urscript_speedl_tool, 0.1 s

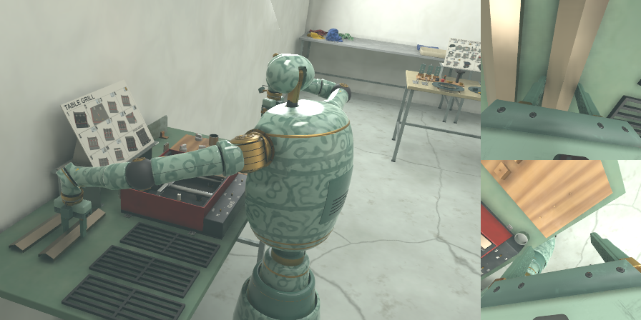R 204 684 1914, -1 100 1, 61 0 79, 110. L -477 901 1263, -1 100 0, 96 1 -28, 56. Base. Camera 925, 4 42 91, 100 -10 0

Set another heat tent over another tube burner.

speedl(in_tool([0.000, 0.000, 0.000, 0.00, 0.00, 0.00]), a=5) # right
rq_move(0) # right
speedl(in_tool([0.013, 0.072, -0.178, 0.01, 0.03, -0.27]), a=5) # left
rq_move(150) # left
set_base([0.000, 0.000, 0.00])
